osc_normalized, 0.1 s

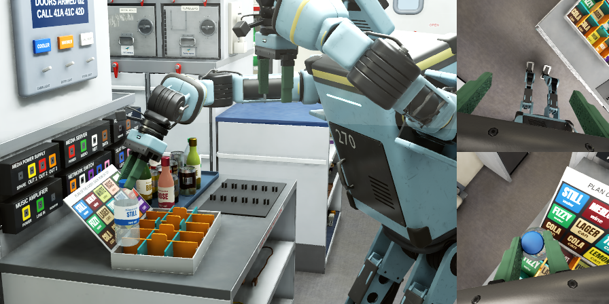R 682 -52 208, 52 15 -84, 26 -96 -1, 29. L 401 163 435, 0 0 -100, 0 -100 0, 110. Base. Camera 916 1370 639, -31 -92 -25, -95 32 0

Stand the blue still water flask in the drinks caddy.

[-0.004, -0.001, -0.022, 0.000, 0.000, 0.000, 0.55, 0.000, 0.000, 0.000, 0.000, 0.000, 0.000, -1.00, 0.000, 0.000, 0.000]
